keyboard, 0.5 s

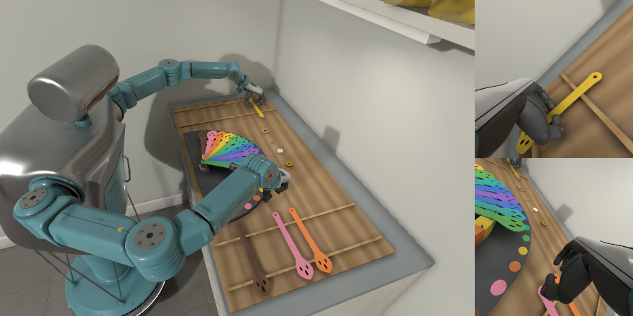R 119 640 536, -1 100 1, 73 0 68, 12, tips 18 28 106, 17 66 108, 6 43 74. L 92 708 1175, 0 100 0, -95 0 -31, 7, tips 17 -30 106, 18 -61 107, 6 -43 73. Base. Camera 719, 1 67 74, 100 -1 0

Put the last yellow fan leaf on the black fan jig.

R> d71 f32 s80 e18 x1 L> x2 thumb 0 -2 0 index 0 1 -1 middle 0 0 -1
